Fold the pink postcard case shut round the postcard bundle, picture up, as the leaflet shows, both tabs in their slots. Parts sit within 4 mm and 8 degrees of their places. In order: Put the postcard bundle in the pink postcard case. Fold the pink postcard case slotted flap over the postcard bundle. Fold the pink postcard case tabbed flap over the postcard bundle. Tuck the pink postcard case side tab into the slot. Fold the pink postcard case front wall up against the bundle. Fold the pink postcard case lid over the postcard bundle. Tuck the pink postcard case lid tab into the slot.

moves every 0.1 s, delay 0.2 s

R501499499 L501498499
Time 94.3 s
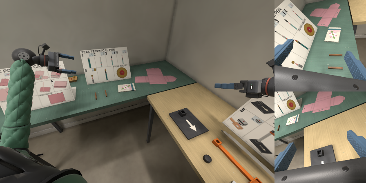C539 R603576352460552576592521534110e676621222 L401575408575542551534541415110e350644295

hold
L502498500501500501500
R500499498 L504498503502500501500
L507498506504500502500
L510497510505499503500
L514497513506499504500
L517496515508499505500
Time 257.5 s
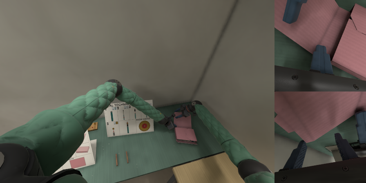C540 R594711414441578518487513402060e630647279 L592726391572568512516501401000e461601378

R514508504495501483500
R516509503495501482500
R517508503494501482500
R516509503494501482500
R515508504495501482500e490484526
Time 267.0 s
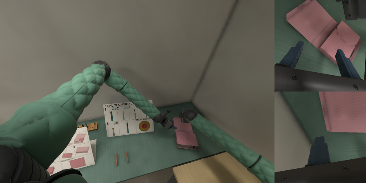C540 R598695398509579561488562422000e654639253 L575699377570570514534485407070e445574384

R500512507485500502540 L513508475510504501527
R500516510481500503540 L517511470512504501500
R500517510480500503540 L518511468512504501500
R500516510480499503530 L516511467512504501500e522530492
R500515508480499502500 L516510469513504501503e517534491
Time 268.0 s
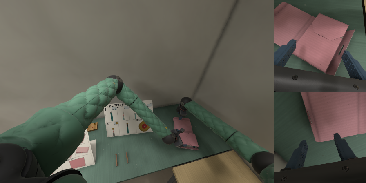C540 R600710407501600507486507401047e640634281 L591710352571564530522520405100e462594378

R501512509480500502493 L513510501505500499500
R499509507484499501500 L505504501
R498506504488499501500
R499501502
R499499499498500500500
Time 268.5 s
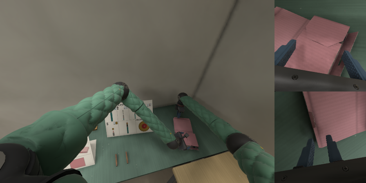C540 R600717411496597475487474404026e622630301 L599717352572560535522529407100e470603373

hold
hold
hold
hold
R497507500497501500496
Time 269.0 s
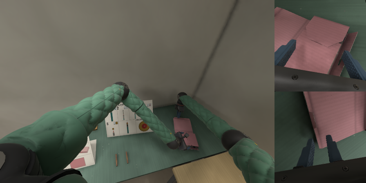C540 R600718411496596471488470405026e618629305 L599716352572560535522529407100e471603373

R497515498494501500488
R496517496494500500500
R499512496498500500500
R499506496
hold
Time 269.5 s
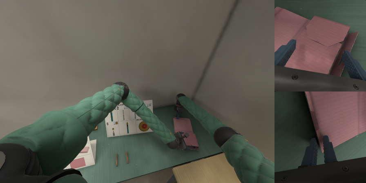C540 R600724411495593464487464408014e611629309 L599716352572560535522529407100e471603373

R499498498
R499498499500500500486
hold
R498498499
hold
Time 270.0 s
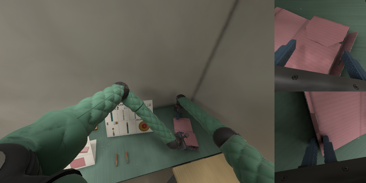C540 R600725411495593465487464408006e610630310 L599716352572560535522529407100e471603373

hold
hold
L500503502e499509497
L501508505e496515495
L500510505501501500500e493519494
L499507503e493517494
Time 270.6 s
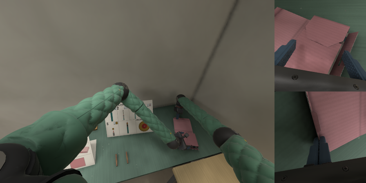C540 R600725410495593465487464408000e610630310 L599718353572560535522529407100e471604373

L499504502
L499501503
L499500504
L500500505
L500500505
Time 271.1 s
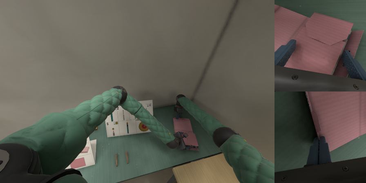C540 R600725411495593465487464407000e610630310 L600721355573560534520529406100e468610371

L499500505
hold
hold
hold
L500496496501499500500
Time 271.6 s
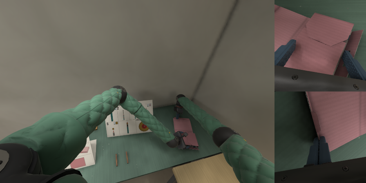C540 R600725411495593465487465407000e609630310 L600720356573560533520528406100e467609372

L503491491
L512492491
L520496493
L517502496
L507505500500499500500
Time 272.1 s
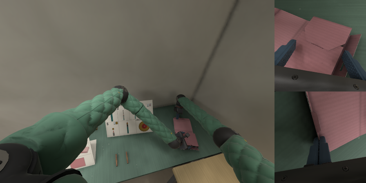C540 R600725410495593465487464408000e610630309 L604719354572560535521529407100e470609371

L500504502
L498501503
L499500503
L499499502
L500499502
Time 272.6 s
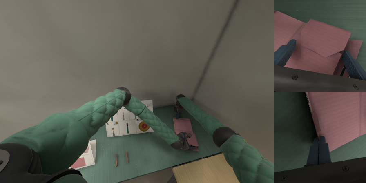C540 R600725410495593464487464408000e609630310 L607721354572560535522529407100e474611369

L500498503
hold
L499498500
hold
hold
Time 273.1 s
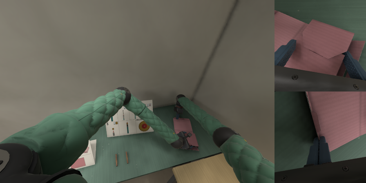C540 R600725410495593465487464408000e609630310 L607721355572560536522529407100e474610369

R499492498503500499500 L498497497
R499485498507500499500 L497494494500501500500
R500479496512501498500 L497489492
R498477493515501498500 L495483491
R499477491517500498500e534503473 L480477492496500500500
R498478491518500498500 L462473496492500501493
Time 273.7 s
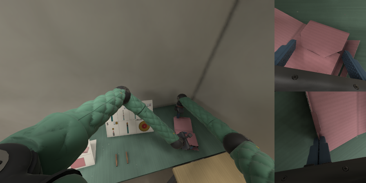C540 R600719409497597477486476404000e619631302 L606718353572560535521529407100e473609370

R497479491518500497500 L453474507488498500500
R496480489518500497500 L452476515485496499482
R497481488518500497500 L456479523482495499500
R498483487518500498500 L461481527482494499488
R499484486519500498500 L463483529482493498500
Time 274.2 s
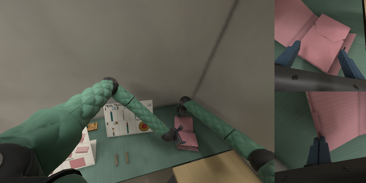C540 R599709405502600509486510402000e639633284 L587706356571566526525511404082e454598378

R499485486519500498500 L467484526483494498500
R498486485518500497500 L478489517489496499500
R497486484519500497500
R497488484519500497500
R497489483518500497500
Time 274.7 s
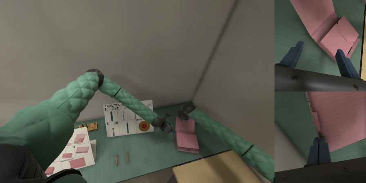C540 R598701398507590542487543411000e651636264 L572699368571569514534484407070e434586382

R497490482518499497500
R497490481519500497500
R496491480519500497500
R496492480519500497500
R496494479519500497500
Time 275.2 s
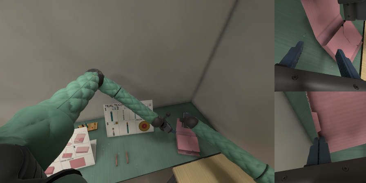C540 R597695389510571570489571430000e656640245 L572699368570570514534485407070e433586382

R496496478519500497500
R496496477519500497500
R496498475519500497500
R495500474519500497500
R495502473519500497500e472528458
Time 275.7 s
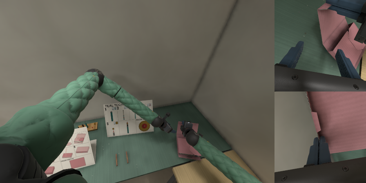C540 R595692378513543589494590457000e653649224 L572699369570570514534485407070e434586383

R495504473520501497500e466529458
R497507474519501497500e462529460
R496510475518501498500e467522469
R497513474519501497500e479513480
R497512477519501497500e487508491
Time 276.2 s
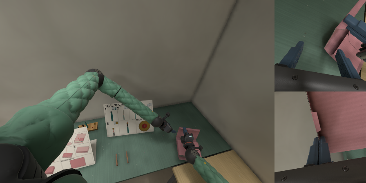C540 R594694365514511598498599490000e640662201 L572699369570570515534485407070e434586383

R496513478518500498500e490507498
R496510485513500498500e493505502
Re497503504
R499501499
hold
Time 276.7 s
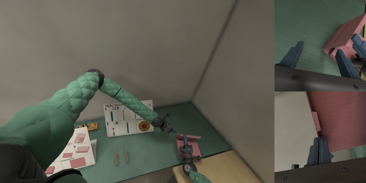C539 R592700356514482597503598518000e633666194 L572699369570570515534485407070e434586383

hold
R499501497495500501500
R499501493490501502500
R498500491488501502500
R498499490487500502500
R498499488485500502500
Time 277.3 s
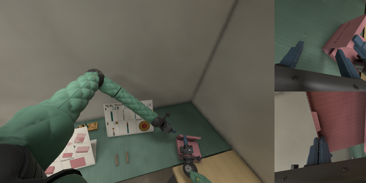C540 R592700354514488598501599512000e633666191 L572699369570570514534485407070e434586383

R497501484484500502500
R496501483490500501500
R496502482498500500500
R496504480505500499500
R496506479509500499500
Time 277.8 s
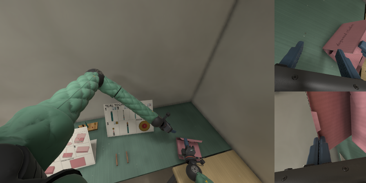C539 R591701348515512598498599488000e636662184 L572699369570570514534485407070e434586383

R496507480512500498500
R497507481513500498500
R497504487510500499500
L499499500
hold
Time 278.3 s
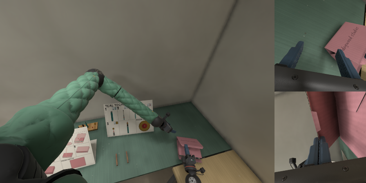C539 R590704338514497599500600503000e632663176 L572699370570570515534485407070e434586383

hold
L500504483503506498481
L502509467505512497462
L502513459506515497500
L502512460507516496460
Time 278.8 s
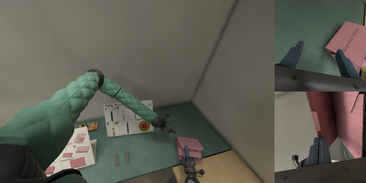C539 R589705336514493599501600507000e632663176 L572700367571569513531486406070e434587383

L502513459507516496468
L503512461506515496474
L510515462505513497500
L516518468504510498500
L519517477
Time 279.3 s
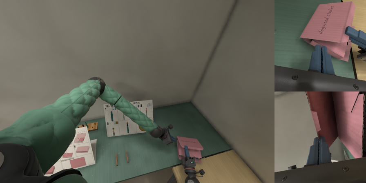C539 R589705337514493599501600507000e632663176 L574707347578563500503496400000e435599380

L516513488501502499500
L509505495
hold
hold
hold
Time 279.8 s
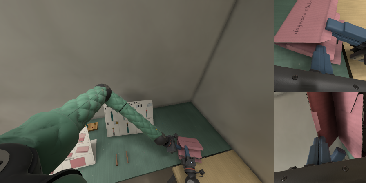C539 R589705337514493599500600507000e632663176 L582715336579562495493500400000e443608377

L500502500
L501505500
L501505500
L500503501
L499503502
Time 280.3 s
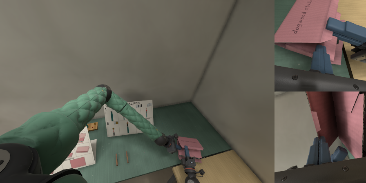C539 R589705337514493599501600507000e632663176 L583716337579562495494500400000e443609376

L499503502
L499503502
L499503501
L499503501
hold
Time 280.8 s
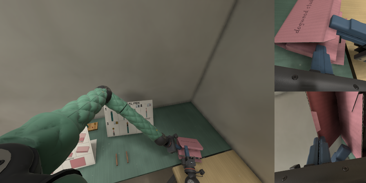C539 R589705337514493599501600507000e632663176 L583718338579561495494500400000e443611375

hold
hold
R499497498500501500500
R499496496
R499496494
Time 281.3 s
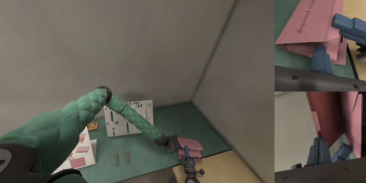C539 R589705337514493599501600507000e632663176 L583719338579561495494500400000e443611375

R498497494
R498498493
R497498492
R497498492
R497499492
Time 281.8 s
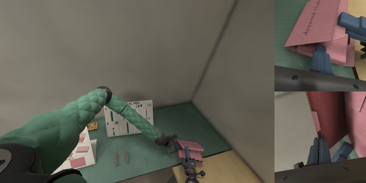C539 R589704334515493599501600507000e632662174 L583719338579561495494500400000e443611375

R498500492
R498500492
hold
hold
R500499502
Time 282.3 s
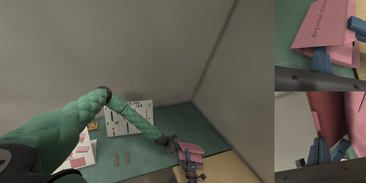C539 R588704330515493599501600507000e633661172 L583719338579561495494500400000e443611375

R500499505
R500499507
R500499508
hold
hold
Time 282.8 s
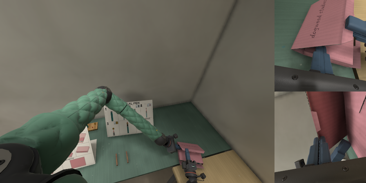C539 R589704332515493599501600507000e632661173 L583719338579561495494500400000e443611375

hold
R499499500493501501500 L498497494
R500499500486501502500 L496494487501501500538
R499498499482500503500 L494493474506503499500
R499498499482499503500 L493493464511504498500
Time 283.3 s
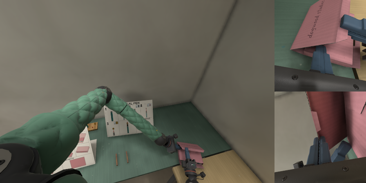C539 R589705333516497599500600503000e632662173 L583719337579561495494500400000e443611375

R498498499485499503500 L494496467513504498500
R498498500488500502500 L496498478513503498500
R499499500492500501500 L498500489510502499500
L498500493
R499499499 L498499497502500500500
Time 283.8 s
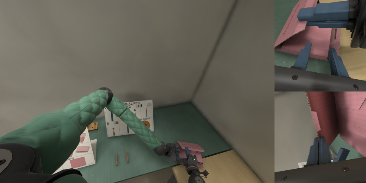C539 R589704334515525596496597476000e637658173 L580717324580560501488518402038e445614374

hold
hold
hold
hold
hold
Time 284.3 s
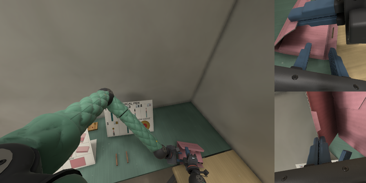C539 R589704334514528595495596473000e638657174 L580717322580560504487523403038e446614374

L499502500500499499500
L500505500
L499506501500499500500
L500504502
L500502503
L500500505
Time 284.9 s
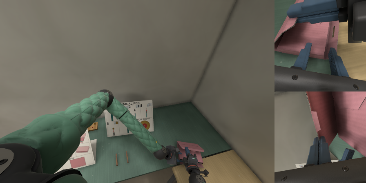C539 R589704334514528595495596473000e639657174 L580719323580559505489523403038e446617373

R499499499502500500500 L500499507
R499499499504500500500 L500499508
R498498499506500499500 L500499508
R498498500506500499500 L500499508
R499499500504500500500
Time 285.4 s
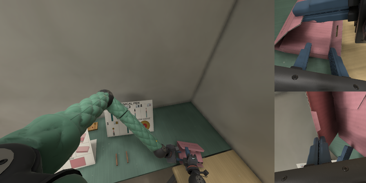C539 R589704333515525596496597475000e637658173 L581720325580559505489523403038e445616373

R499499499
L499499500
hold
R499498499
hold
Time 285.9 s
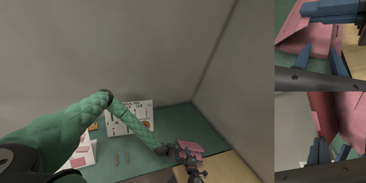C539 R589704334515519597496598481000e633660171 L581720328580559505489523403039e445616373

hold
R499498498
hold
hold
hold
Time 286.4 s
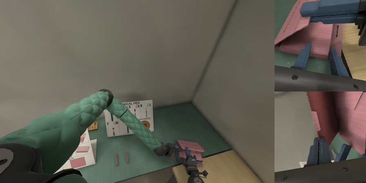C539 R589704334515519597496598481000e633660171 L581720328580559505489523403039e445616373

R499498501501500500500 L499499503
R500498504502500500500 L500499508
R500498509504499500500 L501499514
R501498513505499499500 L502499518
R501499517505500499500 L502499523
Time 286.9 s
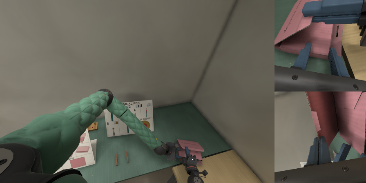C539 R589704335515517597497598483000e633660171 L581720330580559505489523403039e445615374

R502499520505500499500e494510518 L502499525
R502498522505499500500 L503499526
R503497522505499500500 L503499525
R502498519504500499500 L503499523
R501498514504500499500 L502499520
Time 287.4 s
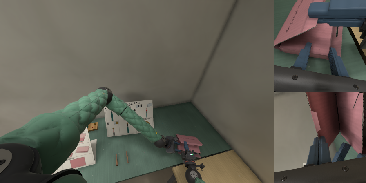C539 R591704345515508599498600492000e629665177 L583720342580559504489523403039e444613375

R500498509504500500500 L501498516
R500498506503500500500 L501498513
R500498502503499500500 L501499509
L500499507
R499499499501500500500 L500499505
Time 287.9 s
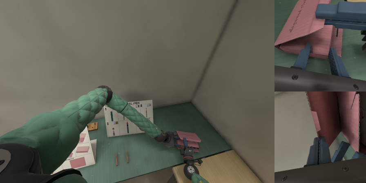C539 R592704351515502599499600498000e626669183 L585720351580559505489523403039e444611375

R499499499501500500500 L499499505
L499499503
R499498499
R499498502501500500500
R500498506502500500500
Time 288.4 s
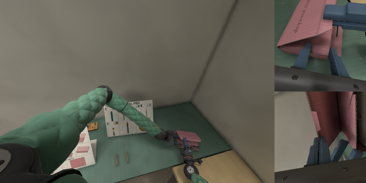C539 R592704351515500599499600500000e626669183 L585720353580559505489523403039e444610375

R500499508502500500500
R500498507502500499500
R500498504502499500500
hold
R499499499500500500500
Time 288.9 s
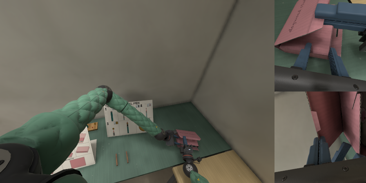C539 R592704355515497599500600503000e625670186 L585720353580559505489523403038e444610375

hold
hold
L496496499
L492492500499501500508
L486483507493500501500
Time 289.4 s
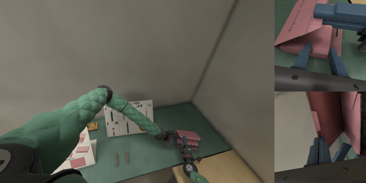C539 R592704355515497599500600503000e625670187 L585720353580559505489523403038e444610375

L482475516486499503530
L488471526483499504500
L497473533482499504526
L504476534482499504500
L508479531482499504505
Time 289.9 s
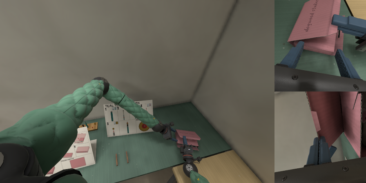C539 R592704355515497599500600503000e625670186 L580712359578562496489507401068e440598380

L517486522482499504500
L525495510483499504500
L532501502483500503500
L535505499483500503500e549510492
L539508497483500503500e555516488
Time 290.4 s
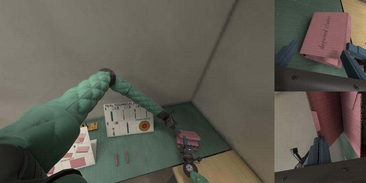C540 R592704355515497599500600503000e625670186 L589704373573563474492471405093e452585383

L543509496483500503500e557521484
L545512494483500502500e558529478
L543511494485499502500
L528506495490499501500
hold
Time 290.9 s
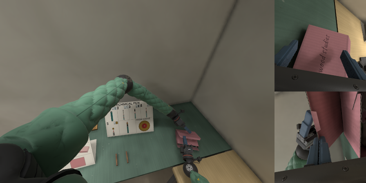C540 R592704355515497599500600503000e625670186 L611710371570555455494442419093e477592377

hold
L497497500501500500500
hold
L500499499
L500503496499499500500
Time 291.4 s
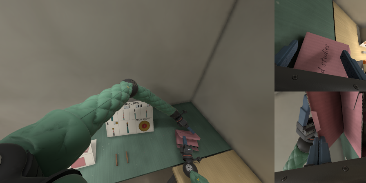C540 R592704355515497599500600503000e625670186 L615711370570553452495437422093e485597373

L501506493
L501506493499499500500
R499498500500500500519 L501503495
hold
hold
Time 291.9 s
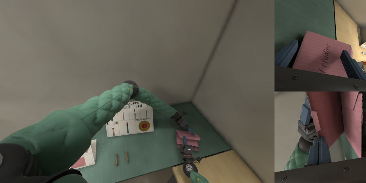C540 R592704355515497599500600503000e624670186 L616714368570553452496436423093e485599372

hold
R498499496
R496499480
R495500464500500500519 L499499499
R501501464499500500500 L499499498
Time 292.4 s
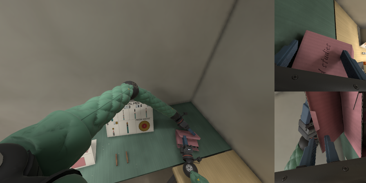C540 R592704354515497599500600503019e625670186 L616714368570553452496436423093e486600371

R510502473498500500538 L498500497
R515502480498500500500 L498500498503500499500
R516503482497500500528 L498500498506500499500
R516504482496500500500 L498500497509500499500
R517503484496500501517 L498501496511500499500
